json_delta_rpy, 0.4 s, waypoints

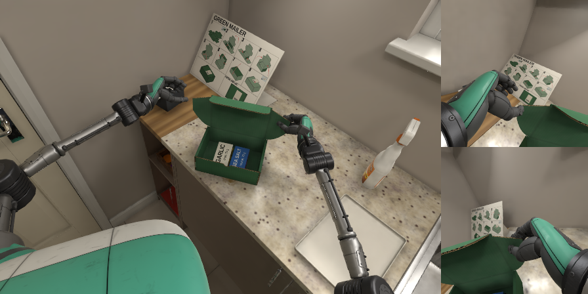R 727 -153 1096, 49 74 -46, 87 -42 26, 0, tips 16 38 124, 22 52 125, 4 51 125, -12 52 121, -28 52 109. L 724 192 1133, 54 -71 -45, -84 -45 -29, 38, tips 15 -20 125, 21 -73 126, 4 -73 125, -13 -73 121, -28 -76 109. Base. Camera 42 -91 1708, 64 13 -76, 26 -96 5

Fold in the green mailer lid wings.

{"right": {"position": {"x": 0.2, "y": -0.1, "z": 0.3}, "rotation": {"roll": 0.1, "pitch": 0.0, "yaw": -0.1}, "thumb": {"thumb_x": 1.5, "thumb_y": 17.6, "thumb_z": -6.8}, "index": {"index_x": -1.4, "index_y": -9.2, "index_z": -3.8}, "middle": {"middle_x": 0.5, "middle_y": -7.8, "middle_z": -4.0}, "ring": {"ring_x": 0.1, "ring_y": -1.1, "ring_z": -0.5}, "little": {"little_x": 0.4, "little_y": -1.3, "little_z": 0.0}}, "left": {"position": {"x": 7.0, "y": -28.0, "z": -18.5}, "rotation": {"roll": 0.0, "pitch": 0.0, "yaw": -0.5}, "grip": 0.22, "thumb": {"thumb_x": 0.1, "thumb_y": -9.1, "thumb_z": 0.0}, "index": {"index_x": 0.0, "index_y": 10.3, "index_z": 0.0}, "middle": {"middle_x": 0.0, "middle_y": 8.0, "middle_z": 0.0}, "ring": {"ring_x": 0.0, "ring_y": 6.6, "ring_z": 0.0}, "little": {"little_x": 0.0, "little_y": 9.3, "little_z": 0.0}}, "base": {"forward": 0.0, "left": -0.1, "turn_left": 0.0}}
